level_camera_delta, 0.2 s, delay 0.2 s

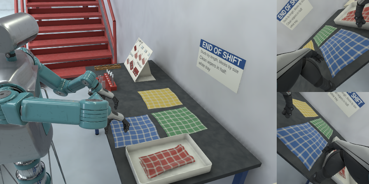R -100 725 882, -5 100 -2, 94 5 33, 83, tips 15 -2 125, 21 96 126, 4 95 126. L -169 723 1087, -6 100 -3, -94 -6 -33, 83, tips 15 2 124, 22 -95 125, 4 -96 125. Base. Camera 834, 1 49 87, 100 -2 0

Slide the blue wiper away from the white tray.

R490544501500500500499t500501500i500500500m500500500 L498546501500500500499t500499500i500500500m500500500 B500500500
